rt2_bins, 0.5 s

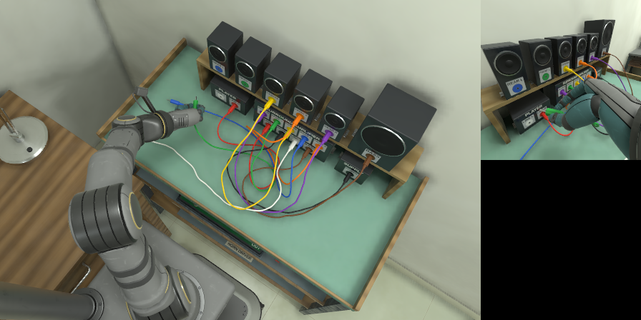R 469 231 183, 65 33 -68, 47 -88 2, 1, tips 13 31 104, 13 51 105, 6 37 53. Base. Camera 111 -148 1062, 32 21 -92, 56 -83 0

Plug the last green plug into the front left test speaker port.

0 159 95 138 122 127 56 255 128 127 128 128 130 128 127 128 129 128 128 128
